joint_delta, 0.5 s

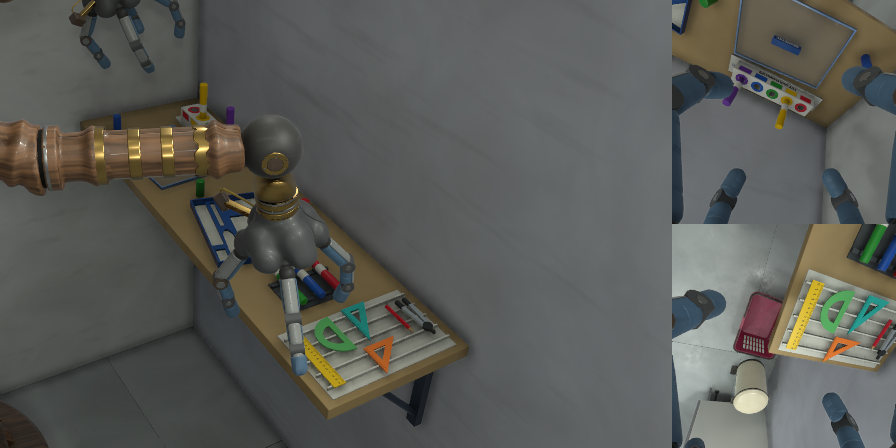R joints 40 7 -25 87 7 -84 2, 615 -395 927, 18 2 -98, 94 -30 17, 141, tips 0 -84 179, 146 0 157, 0 76 179, -146 0 157. L joints -68 38 114 109 -15 -76 -64, 605 334 1018, 41 3 -91, -90 18 -40, 140, tips 0 83 179, 76 0 179, 0 -76 179, -76 0 179. Torso joints 685. Camera 152 -1278 1770, 42 70 -57, 89 -44 11

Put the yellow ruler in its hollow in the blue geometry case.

R448606452330519491338476t500516500i499500500m500491500r501500500 L421453612469619668430481t500492500i492500500m500508500r508500500
